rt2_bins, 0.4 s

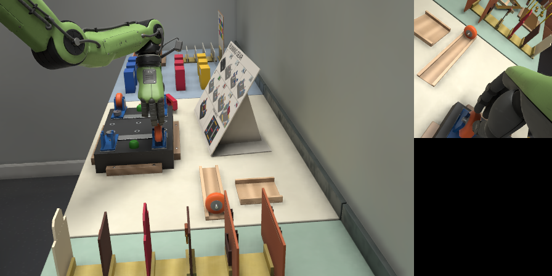R 501 -335 140, 22 13 -97, -85 -46 -26, 11, tips 15 34 124, 24 60 125, 6 60 125, -10 40 66. Base. Camera -482 -920 566, 84 38 -39, 40 -92 -3

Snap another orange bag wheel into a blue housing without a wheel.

0 128 128 128 128 128 128 245 128 132 128 128 126 127 128 126 127 128 128 127 128 128 128
